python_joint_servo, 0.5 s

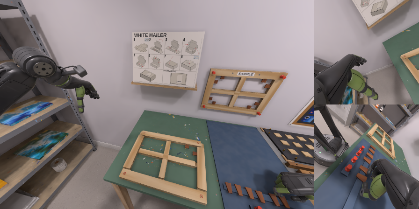R joints 102 96 -125 82 131 -73 -106, 291 -516 32, 0 0 -100, 20 98 0, 15, tips 17 26 107, 17 68 108, 6 44 74, -10 40 66, -22 39 59. L joints 94 64 -61 102 76 -91 34, 502 329 337, 1 0 -100, -100 0 -1, 96, tips 15 12 123, 21 -106 124, 4 -106 125, -13 -107 122, -28 -104 102. Torso joints 400. Base. Camera 110 3 590, 84 4 -54, 5 -100 0
right.servo_j([1.783, 1.672, -2.189, 1.429, 2.289, -1.272, -1.852])
right.gripper.move(0.015)
right.move_thumb(0.017, 0.026, 0.107)
right.move_index(0.017, 0.068, 0.108)
right.move_middle(0.006, 0.044, 0.074)
right.move_ring(-0.010, 0.040, 0.066)
right.move_little(-0.022, 0.039, 0.059)
left.servo_j([1.636, 1.112, -1.065, 1.784, 1.321, -1.588, 0.602])
left.gripper.move(0.096)
left.move_thumb(0.015, 0.012, 0.123)
left.move_index(0.021, -0.106, 0.124)
left.move_middle(0.004, -0.106, 0.125)
left.move_ring(-0.013, -0.107, 0.122)
left.move_little(-0.028, -0.104, 0.102)
torso.move(0.400)
base.move(0.000, 0.000, 0.000)

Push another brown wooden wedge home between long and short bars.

right.servo_j([1.749, 1.647, -2.249, 1.327, 2.403, -1.284, -1.989])
right.move_thumb(0.017, 0.026, 0.106)
right.move_middle(0.006, 0.043, 0.074)
right.move_little(-0.021, 0.039, 0.059)
